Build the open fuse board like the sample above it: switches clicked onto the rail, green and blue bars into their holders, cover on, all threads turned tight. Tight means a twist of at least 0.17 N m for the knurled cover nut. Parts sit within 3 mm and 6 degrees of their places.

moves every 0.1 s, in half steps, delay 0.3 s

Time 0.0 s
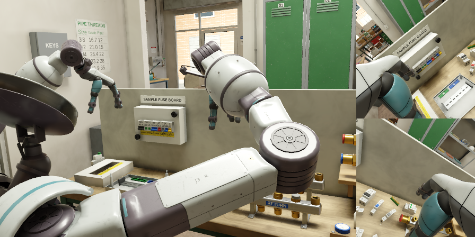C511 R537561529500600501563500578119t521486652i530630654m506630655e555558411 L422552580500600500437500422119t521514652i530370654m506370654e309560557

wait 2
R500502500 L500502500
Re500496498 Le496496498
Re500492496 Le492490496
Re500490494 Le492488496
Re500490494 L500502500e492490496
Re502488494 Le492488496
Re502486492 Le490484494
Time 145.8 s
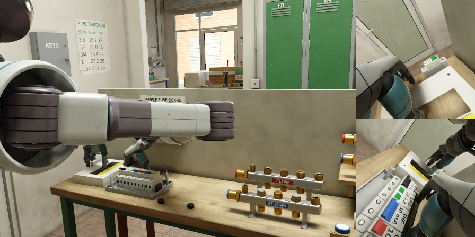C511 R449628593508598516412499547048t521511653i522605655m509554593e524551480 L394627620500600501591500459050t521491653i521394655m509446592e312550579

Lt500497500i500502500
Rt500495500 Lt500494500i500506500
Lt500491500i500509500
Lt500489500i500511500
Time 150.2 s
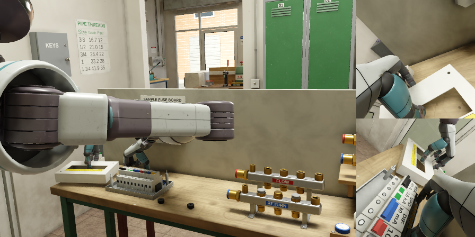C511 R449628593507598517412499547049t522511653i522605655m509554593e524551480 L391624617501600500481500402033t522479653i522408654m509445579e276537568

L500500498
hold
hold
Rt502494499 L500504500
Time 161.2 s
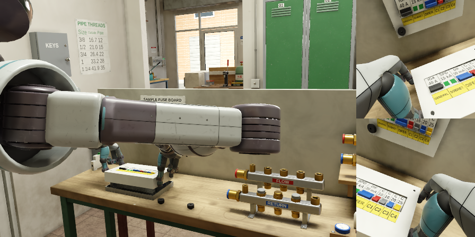C511 R481622560476596512547501589048t518512653i520605655m509554590e544548435 L424624588523596487455499411049t518490653i520394655m509446590e287543573

R494498502500498500500 L506498498
R492494502502498500500 L506492498
R492494500506500498500 L506492498506502498500
R490496498510500498500 L504492496510504496500
R488498496510500498500e500504496 L502496494510504496500
R488498498508500498500 L502496496508502496500
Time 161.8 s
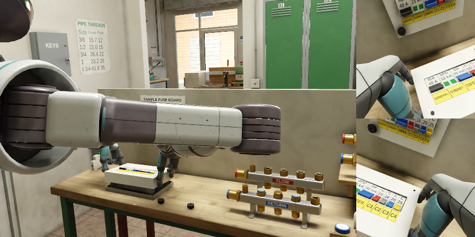C511 R481622560476596512546500589048t518511653i520605655m509554590e544548434 L424624589523596487455499411049t518490653i520394655m509446590e286543573

R490498500506500498500 L504498496504502496500e500498500
hold
hold
hold
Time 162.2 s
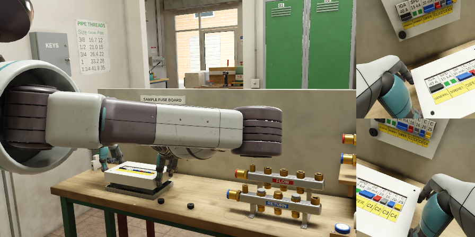C511 R480622559479596518547494588048t518511653i520605655m509554590e544549433 L424623589525597493454506411049t518490653i520394655m509446590e285544572

R494502500 L506504494
R494506500502498500500 L506508492502500498500
R494512500 L506512494
R494514502 L506512496
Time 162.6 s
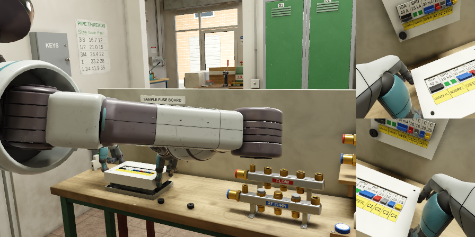C511 R480622559480596519548493588048t518511653i520605655m509554590e544550432 L424623589526596494454507411049t518490653i520394655m509446590e284543572

L506510496
hold
hold
hold
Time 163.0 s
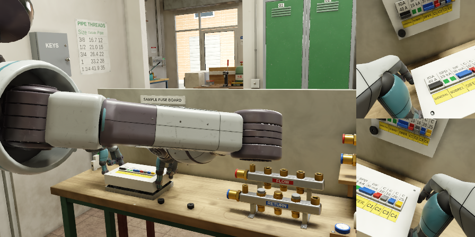C511 R480625559480596520548492588048t518511653i520605655m509554590e544551432 L424626588526596495455508411049t518490653i520394655m509446590e285545572

R492504502 L504504496
R492510502 L506510496
R494512502 L506512498
R494510502 L506510498
R492506502 L504506496
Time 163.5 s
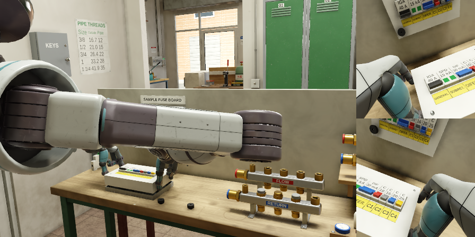C511 R480626559480596520548492588048t518511653i520605655m509554590e544552432 L423627588526596495455508411049t518490653i520394655m509446590e285546572

hold
hold
hold
R506500494 L492500502
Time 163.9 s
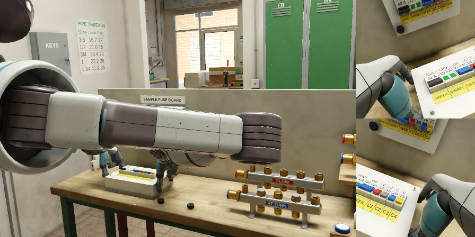C511 R480627559480596520548492588048t518511653i520605655m509554590e543553432 L424628589527596495455508411049t518490653i520394655m509446590e285547572

R520496487 L480498509
R524484485m500500501 L474484511m500500501
R522468489t500499500i500501500m500500503e507474478 L478468511t501501500i500499500m500500503e476474491
R514458494e506470486 L484458509t500501500
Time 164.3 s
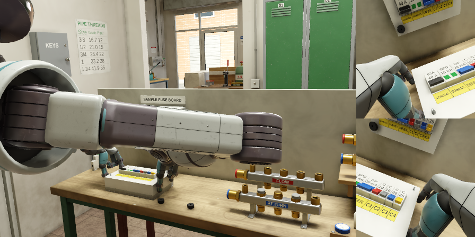C511 R481627559480596520547492588048t519511653i520605655m509554590e543553431 L423628589527596495454508411049t519490653i521394655m509446590e284547571

R510460496e506476488 L492460504
R504478498t500499500 L496478502
hold
R500498502
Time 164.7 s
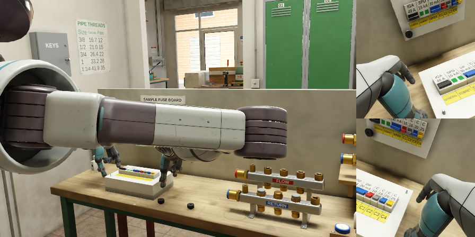C511 R485621556479596520547492588050t521510653i521606655m509554593e545548427 L418622591527596495454508411050t521490653i522394655m509446593e279543569

hold
R500496500
R500478498
R500460500
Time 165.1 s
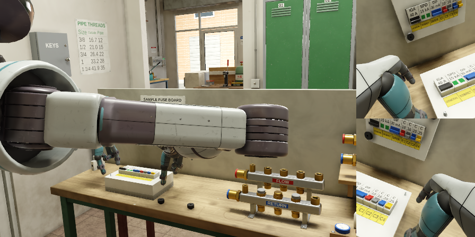C511 R486619556479596520547492588050t521510653i521606655m509554593e545547426 L418620591527596495454508411050t521490653i522394655m509446593e278541569

R500452500
R500458500 L500500500
R500476500
R500492500
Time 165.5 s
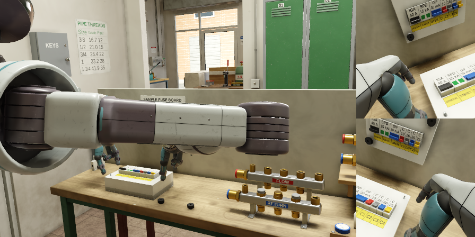C511 R485613556479596520547492588050t521510653i521606655m509554593e545546425 L418620591527596495454508411050t521490653i522394655m509446593e278541569

hold
hold
hold
Rt500497500i502504500m500500505
Rt500490501i505512501m499504525
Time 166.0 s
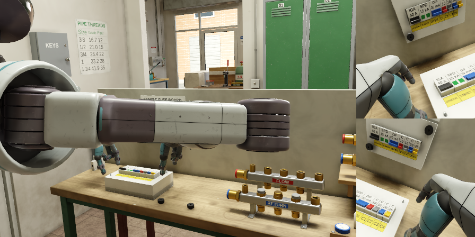C511 R485609556479596520547492588050t521510653i521606655m509554593e546543425 L418620591527596495454508411050t521490653i522394655m509446593e279541569

Rt501485501i507517500m498529551
Rt501485500i509515500m499558553
Rt500486497i508509498m500569534
Ri505506498m503549511
Rm502524501
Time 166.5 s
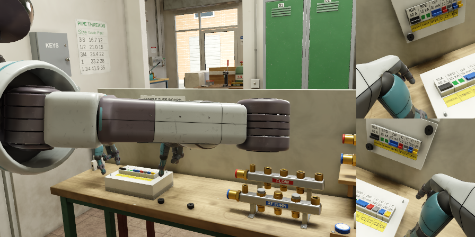C511 R485609556479596520547492588077t521497654i527621656m506567633e546543425 L418620591527596495454508411050t521490653i522394655m509446593e279541569

Ri501506498
hold
hold
R508506488498494498500t500509502i500500499m500497500e502490488
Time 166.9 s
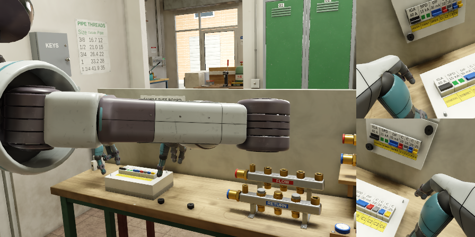C511 R485609556479596520547492588119t521486652i533624655m509629655e546543425 L418620591527596495454508411050t521490653i522394655m509446593e279541569

R515514474496488494500t500513502i500496500m500494500e503486474
R525520457494480492500t500515502i500493500m500491500
R530528445492474490500t500513500i501495498m500490500
R536530439492472488500t500511500m500489500
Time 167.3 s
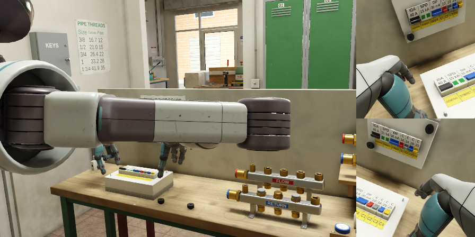C511 R487610554480596518545492589115t521490652i533623656m509628655e546543424 L418620591527596495454508411050t521490653i522394655m509446593e279541569

R538532435490470486500t500510500i500496499m500489500
R538534433492468486500t500510500i500494500m500489500
R536534433492468486500t500511500i500491500m500489500
R534532437494472488500t500509500i500489500m500489500
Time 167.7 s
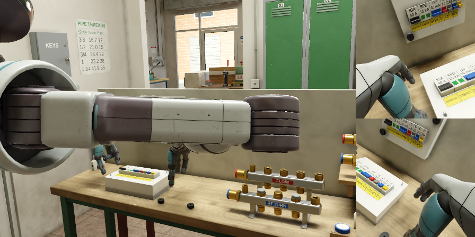C511 R493616542485598510527494596088t521507653i534616655m509616655e546540413 L418620591527596495454508411050t521490653i522394655m509446593e279541569

R530526445494476488500t500508500i500489500m500489500e497488454
R523522457496480490500t500501500i500489500m500494500e497488466
R515514472496486494500t500501500i500495500m500495500
R508508486t500501500i500495500m500496500
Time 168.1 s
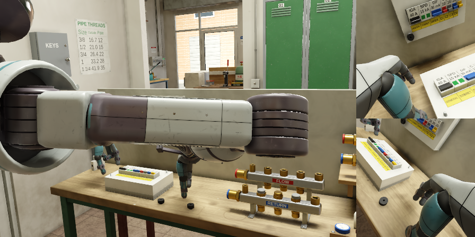C511 R501622528494600503505497600064t521519653i534605655m509602655e546539400 L418620591527596495454508411050t521490653i522394655m509446593e278541569

R502504496498498498500t500503500i500496500
R500500500t500502500i500498500
R500498500500500500500t501509499i500495499m500495499
R500502500t500502500i500497500m500498500
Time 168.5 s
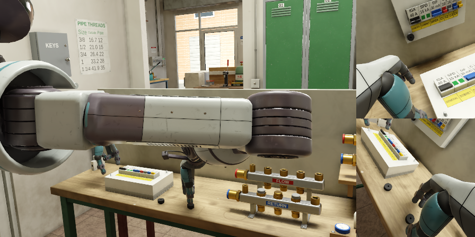C511 R504625523498600500496499600054t521521653i534596655m509595655e545537394 L418620591527596495454508411050t521490653i522394655m509446593e278541569

R500512500t500504500i500495500m500495500
R502522500t499503500i500496500m500496500
R504528500i500495500m500495500
R504528500500502500500t500504500i500495500m500495500
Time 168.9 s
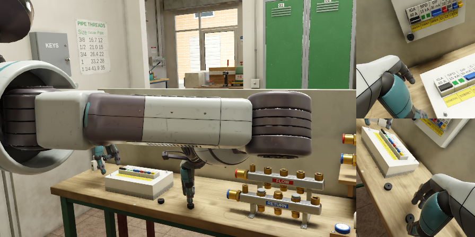C511 R504625523498600500496500600045t522526653i534591654m509591654e545537394 L418620591527596495454508411050t521490653i522394655m509446593e279541569

R504526500t500504500i500496500m500495500
R502524500t500504500i500495500m500495500
Rt500504500i500495500m500495500
R500504500t500504500i500495500m500495500
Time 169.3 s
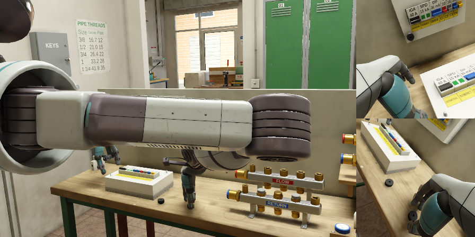C511 R504631523498600500497500600035t521530653i534585655m509585654e545539395 L418620591527596495454508411050t521490653i522394655m509446593e279541569

Rt500504500i500495500m500495500
Rt500504500i500495500m500495500
Rt500504500i500495500m500495500
Rt500505500i500495500m500495500
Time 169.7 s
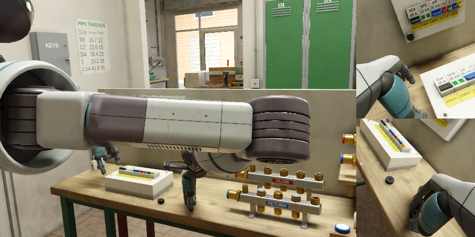C511 R505633523498600500497500600024t521535653i534580655m509579654e545540396 L418620591527596495454508411050t521490653i522394655m509446593e279541569

Rt499500500i500495500m500495500
Rt500505499i500498499m500498499
Rt501513496i499496498m500496497
Rt502521494i498494497m500494496
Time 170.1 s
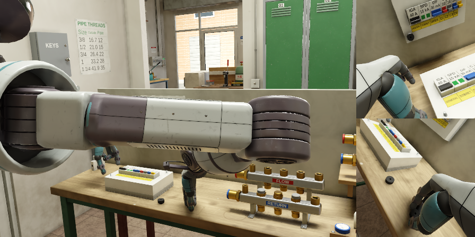C511 R505633523498600500497500600016t521538654i534575655m509574655e545540396 L418620591527596495454508411050t521490653i522394655m509446593e279541569

Rt502519494i498492497m500493496
Ri498490497m500491497
hold
hold
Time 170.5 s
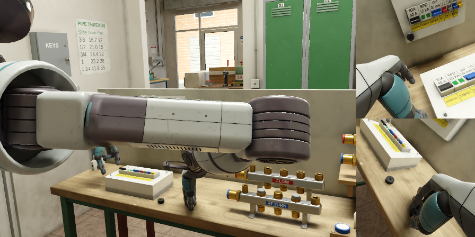C511 R505634523498600500497500600013t522540653i533574654m509573654e545540396 L418620591527596495454508411050t521490653i522394655m509446593e279541569

Rm499491496
hold
hold
hold
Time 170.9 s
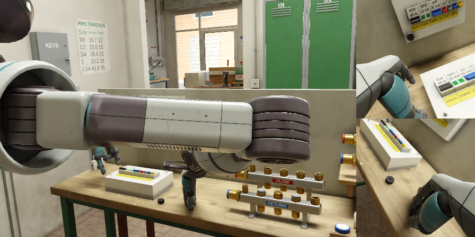C511 R505633523498600500497500600013t522540653i533574655m509573655e545540396 L418620591527596495454508411050t521490653i522394655m509446593e279541569

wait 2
R493490516502494500500
R483480537500484500500
R474470559500476500500
R468462573500470500500e506480578
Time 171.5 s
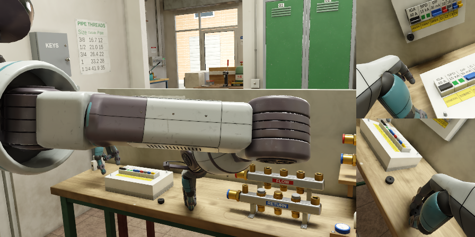C511 R504634523498600500497500600013t522540653i533574655m509573654e545540396 L418620591527596495454508411050t521490653i522394655m509446593e279541569

R463458583500464500500
R461454589500462500500
R461456589500462500500
R461456589500462500500
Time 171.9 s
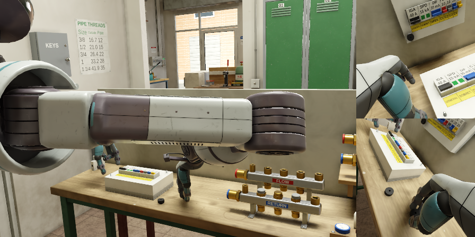C511 R500628533498600501481499598013t522540653i533574655m509573654e547538408 L418620591527596495454508411050t521490653i522394655m509446593e279541569

R461460587500462500500
R461460587500462500500e479494605
R463468581500464502500e477500597
R466476575502468502500e475506587
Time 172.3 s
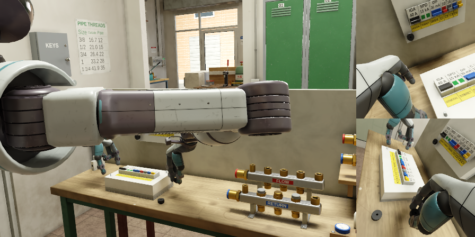C511 R492618552499600500455499589013t522540653i533574655m509573654e546535429 L418620591527596495454508411050t521490653i522394655m509446593e279541569

R474494555500476500500e478514567
R483502537502486500500e483512545
R493508516502494500500e493510522 L500500498
hold
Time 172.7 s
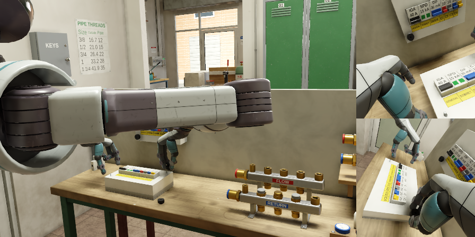C511 R484612570498600500433499574013t522540653i533574655m509573654e541535449 L418620591527596495454508411050t521490653i522394655m509446593e279541569

hold
R500498498500500500500
hold
R500504500
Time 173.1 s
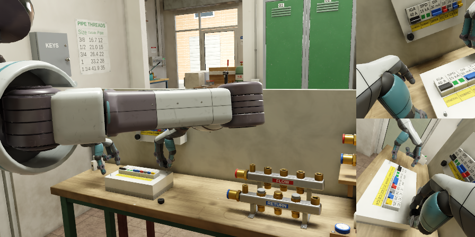C511 R482612575499600500428499569013t522540653i533574655m509573654e539537456 L418620591527596494454508411050t521490653i522394655m509446593e279542569

R500510500
R500516498498502498500
R500518498
R498516500
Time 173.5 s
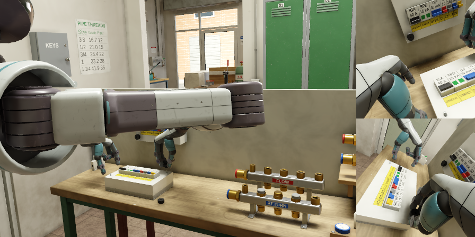C511 R482612575499600500428499569013t522540653i533574655m509573654e539537455 L418620591527596495454508411050t521490653i522394655m509446593e278541569

R500516500
R500516500
hold
R500504498
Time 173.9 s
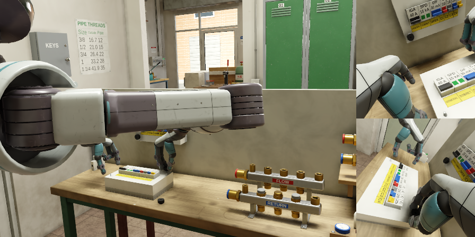C511 R482615575499600499429500570013t522540653i533574655m509573654e539538456 L418620591527596495454508411050t521490653i522394655m509446593e278541569

hold
hold
R500502500500502500500t500509498i499495499m500496499
R496502500t500501500i500499500m500499500
R476502499t500499500i500501500m500501500
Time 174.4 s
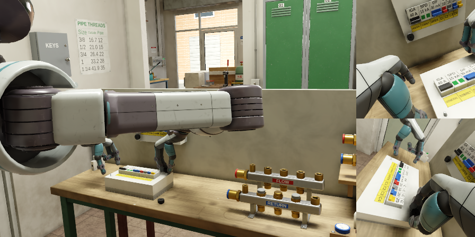C511 R482617575499600499429500570013t522540653i533574655m509573654e539539456 L418620591527596495454508411050t521490653i522394655m509446593e278541569

R456504501
R448502512t501502499i500502500m500502500e489492528
R457498525t501505499i500502500m500502500e483492539
R477498541t499503498i500506500m500505500e481498541
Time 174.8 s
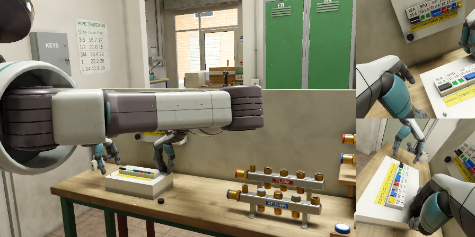C511 R480617575499600500429500571019t520534654i533574655m509574654e539539456 L419620591527596495454508411050t521490653i522394655m509446593e279541569

R501500546t498499499i500508500m500508500
R527502535t496497499
R543500519500498500500t495495500
R546502495t494492501
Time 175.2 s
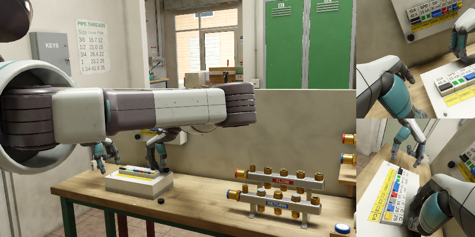C511 R472617580500600499429500571021t525536653i533578655m509577654e536538463 L418620591527596495454508411050t521490653i522394655m509446593e278541569

R537504473t496489502
R519504459t499488502e517496463
R497500458t502491502e515492468
R477498469t503495501e509492480
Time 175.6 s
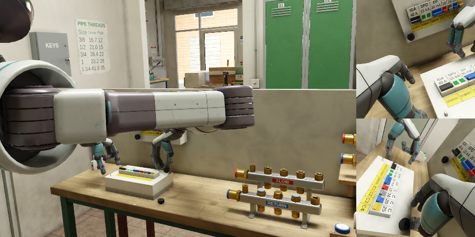C511 R480617583500600499429500570025t519537651i533583655m509583654e535539465 L418620591527596495454508411050t521490653i522394655m509446593e278541569

R463500483500498500500t503503500e502494496
R462500505t502506500e493496516
R467500523t502507500e487498530
R483502537t500508499e485504534
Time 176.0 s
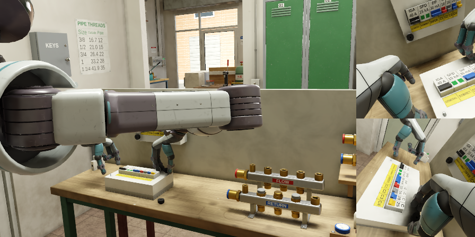C511 R478618575500600499429500570037t519526654i533583655m509583654e538539458 L418620591527596495454508411050t521490653i522394655m509446593e279541569

R501502544t498509499e485508532
R525500537t495507499e491508518
R543502521500498500500t492502499e498508502
R546504497t493498500e507508484
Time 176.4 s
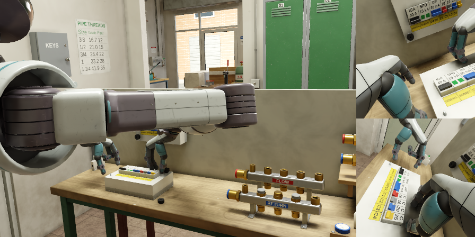C511 R472618580499600499428500570030t527532654i533583655m509583654e536538463 L418620591527596495454508411050t521490653i522394655m509446593e279541569

R539502477t495494500e513504470
R521502461500498500500t498491501e517500463
R501502456t501489502e515496466
R479504465t505491502e509496478
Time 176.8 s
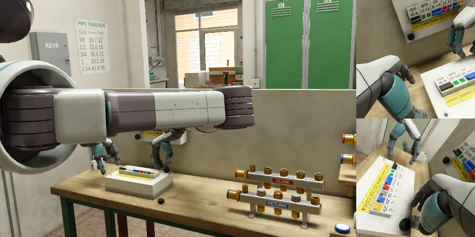C511 R479618583500600499428500569021t519542651i533583655m509583654e535539465 L418620591527596494454508411050t521490653i522394655m509446593e278541569

R463498481t507496502e502492494
R458500503500500500500t506500501e494496514
R463500523t504503500e489498528
R481502537t502506499e485502534
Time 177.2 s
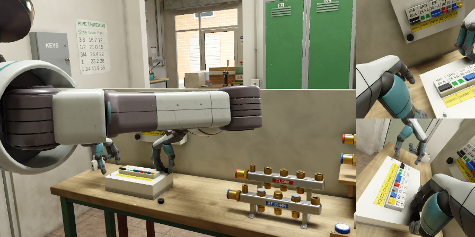C511 R478618575500600499427500569035t518528653i533583655m509583654e538539458 L419619591527596495454508412050t521490653i522394655m509446593e279541569

R501500544t500508499e483506533
R525500537t496508499e491508518
R543500523t492504499e498508502
R548506496t491499500e509508480
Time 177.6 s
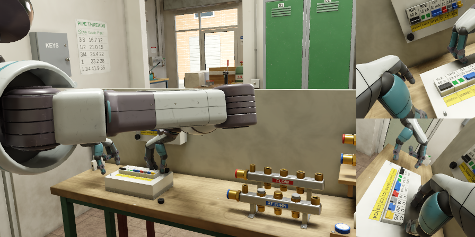C511 R472618580500600499427500569034t528529654i533583655m509583654e536538463 L418620591527596495454508411050t521490653i522394655m509446593e278541569

R543504477t493494501e515502468
R523506459t496491501e517500463
R501502456t500489502e515498466
R479500465t504490502e509494478
